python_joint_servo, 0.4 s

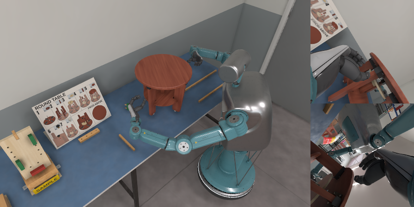R joints 17 75 6 94 -4 99 2, 422 -331 261, 42 89 21, -91 42 1, 32, tips 15 24 124, 21 70 125, 4 70 125. L joints 78 22 -29 46 -45 71 -163, 688 131 257, -39 -88 27, -91 42 3, 32, tips 15 -24 124, 21 -70 125, 4 -70 125. Torso joints 133. Base. Camera 390 1117 1216, 15 -70 -70, -97 -22 2
right.servo_j([0.302, 1.302, 0.105, 1.634, -0.067, 1.733, 0.030])
right.gripper.move(0.032)
right.move_thumb(0.015, 0.024, 0.124)
right.move_index(0.021, 0.070, 0.125)
right.move_middle(0.004, 0.070, 0.125)
left.servo_j([1.362, 0.389, -0.504, 0.805, -0.778, 1.245, -2.839])
left.gripper.move(0.032)
left.move_thumb(0.015, -0.024, 0.124)
left.move_index(0.021, -0.070, 0.125)
left.move_middle(0.004, -0.070, 0.125)
torso.move(0.133)
base.move(0.000, 0.000, 0.000)

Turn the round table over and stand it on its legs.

right.servo_j([0.029, 1.216, 0.446, 1.703, -0.102, 1.780, 0.115])
right.move_middle(0.004, 0.071, 0.125)
left.servo_j([1.362, 0.387, -0.504, 0.801, -0.778, 1.246, -2.841])
left.move_index(0.021, -0.071, 0.126)
